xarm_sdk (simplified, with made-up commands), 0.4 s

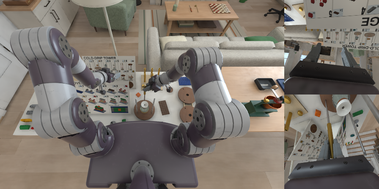R 405 -23 962, 9 64 -76, -99 14 1, 16. L 472 185 1038, 72 -26 -65, 34 94 0, 67. Base. Head 0 62. Camera 6 -1 1626, 47 0 -88, 0 -100 0
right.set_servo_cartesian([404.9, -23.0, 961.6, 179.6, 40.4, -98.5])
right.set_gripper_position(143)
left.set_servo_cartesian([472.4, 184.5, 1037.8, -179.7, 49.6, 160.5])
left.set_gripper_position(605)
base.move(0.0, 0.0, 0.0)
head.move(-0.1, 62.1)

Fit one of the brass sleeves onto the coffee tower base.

right.set_servo_cartesian([403.0, -22.1, 881.1, 179.7, 40.2, -98.6])
right.set_gripper_position(79)
left.set_servo_cartesian([472.4, 184.7, 1037.7, -179.5, 49.6, 160.6])
base.move(0.0, 0.2, 0.0)
